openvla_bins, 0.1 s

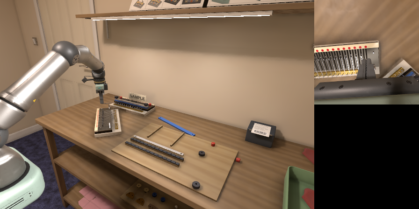R -353 -20 1194, 0 93 38, -25 -37 90, 1. Base. Camera 1343, 0 -92 -38

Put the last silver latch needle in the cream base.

128 131 129 128 128 128 0 128 128 128
